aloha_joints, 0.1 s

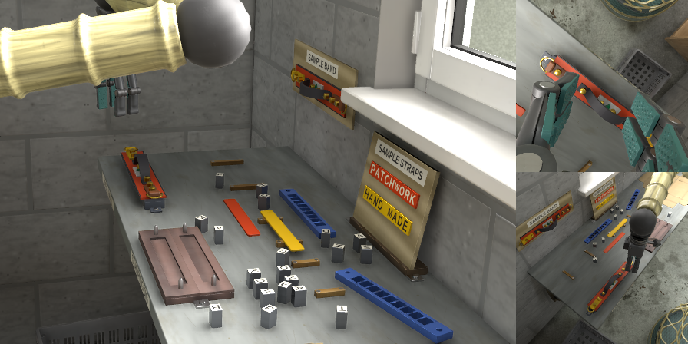R joints 102 27 91 124 -78 -89 82, 523 53 198, 1 0 -100, -25 97 0, 60. Torso joints 496. Camera 89 -1552 612, 41 86 -32, 91 -42 4
[1.787, 0.479, 1.585, 2.157, -1.359, -1.557, 1.427, 0.54, 0.496]

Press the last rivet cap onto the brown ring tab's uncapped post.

[1.788, 0.476, 1.591, 2.153, -1.344, -1.562, 1.427, 0.54, 0.496]
